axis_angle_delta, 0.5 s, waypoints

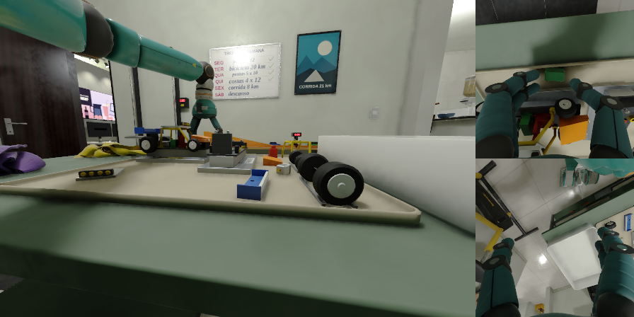R 291 -232 1178, 0 0 -100, 0 100 0, 126, tips 0 -75 146, 12 74 147, -12 74 147. L 576 473 904, -1 0 -100, 30 -95 0, 47, tips 0 33 145, 12 -32 146, -12 -32 146. Base. Head 34 9. Camera 168 52 935, 82 56 -15, 56 -83 0

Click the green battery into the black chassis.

left position: 0.0 0.0 -2.2; rotation: 0.12 0.35 -0.93 0.4; gripper: 3.1; thumb: 0.0 -0.5 0.0; index: 0.0 0.4 0.0; middle: 0.0 0.4 0.0
base: 0.0 0.0 0.0
head: -0.2 0.0
